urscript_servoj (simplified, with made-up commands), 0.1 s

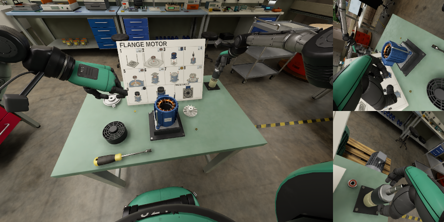R joints -66 145 36 42 126 -36 14, 716 -443 127, 1 2 -100, 97 -26 0, 55, tips 15 12 124, 24 82 125, 6 81 125, -10 42 60, -22 40 54. L joints 48 42 -22 124 82 -89 -46, 441 112 219, 37 -4 -93, 9 100 0, 12, tips 17 -28 106, 18 -66 108, 7 -44 74, -10 -40 66, -21 -39 60. Torso joints 236. Base. Head -9 42. Camera 140 -14 482, 63 -12 -77, -16 -99 2
right: servoj([-1.1600, 2.5242, 0.6321, 0.7335, 2.1961, -0.6313, 0.2389])
right: rq_move(110)
right: set_thumb([0.015, 0.012, 0.124])
right: set_index([0.024, 0.082, 0.125])
right: set_middle([0.006, 0.081, 0.125])
right: set_ring([-0.010, 0.042, 0.060])
right: set_little([-0.022, 0.040, 0.054])
left: servoj([0.8375, 0.7358, -0.3906, 2.1578, 1.4258, -1.5581, -0.8014])
left: rq_move(223)
left: set_thumb([0.017, -0.028, 0.106])
left: set_index([0.018, -0.066, 0.108])
left: set_middle([0.007, -0.044, 0.074])
left: set_ring([-0.010, -0.040, 0.066])
left: set_little([-0.021, -0.039, 0.060])
set_torso([0.236])
set_base([0.000, 0.000, 0.0000])
set_head([-0.1643, 0.7407])

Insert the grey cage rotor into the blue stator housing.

right: servoj([-1.1625, 2.5236, 0.6318, 0.7348, 2.1956, -0.6288, 0.2396])
right: rq_move(120)
right: set_thumb([0.015, 0.013, 0.124])
right: set_index([0.024, 0.080, 0.125])
right: set_middle([0.006, 0.079, 0.125])
right: set_ring([-0.010, 0.039, 0.064])
right: set_little([-0.021, 0.039, 0.058])
left: set_thumb([0.017, -0.027, 0.107])
left: set_middle([0.006, -0.044, 0.074])
left: set_little([-0.021, -0.039, 0.059])
set_base([0.000, 0.000, 0.0002])
